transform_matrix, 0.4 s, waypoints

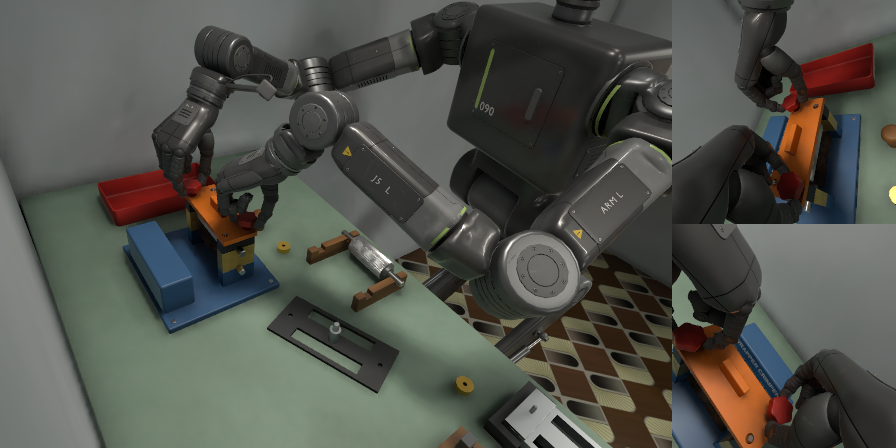R 604 -158 138, -1 -1 -100, 85 53 -1, 14, tips 16 27 125, 15 68 126, 6 44 74, -10 40 65, -21 39 59. L 547 -42 138, 1 0 -100, -77 64 -1, 15, tips 14 -25 125, 15 -67 126, 7 -44 74, -10 -40 66, -21 -40 59. Base. Camera 725 467 544, -45 -66 -60, -87 47 14
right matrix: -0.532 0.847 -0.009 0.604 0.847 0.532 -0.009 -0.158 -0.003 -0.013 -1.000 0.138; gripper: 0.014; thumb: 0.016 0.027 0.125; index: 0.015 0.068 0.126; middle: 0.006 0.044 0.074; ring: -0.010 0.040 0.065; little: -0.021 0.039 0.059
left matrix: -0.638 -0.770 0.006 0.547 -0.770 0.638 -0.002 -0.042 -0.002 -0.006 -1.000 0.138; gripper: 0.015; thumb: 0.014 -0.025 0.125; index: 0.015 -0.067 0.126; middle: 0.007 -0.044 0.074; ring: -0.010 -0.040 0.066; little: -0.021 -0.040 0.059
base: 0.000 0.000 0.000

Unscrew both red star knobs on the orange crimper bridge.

right matrix: -0.993 0.114 -0.004 0.605 0.114 0.993 0.001 -0.159 0.004 0.000 -1.000 0.139; gripper: 0.000; thumb: 0.016 0.048 0.118; index: 0.019 0.046 0.119; middle: 0.006 0.044 0.069; ring: -0.010 0.040 0.061; little: -0.020 0.040 0.055
left matrix: 0.203 -0.979 0.003 0.547 -0.979 -0.203 0.000 -0.043 0.000 -0.003 -1.000 0.139; gripper: 0.000; thumb: 0.018 -0.047 0.117; index: 0.019 -0.045 0.118; middle: 0.007 -0.044 0.068; ring: -0.010 -0.040 0.061; little: -0.020 -0.041 0.055
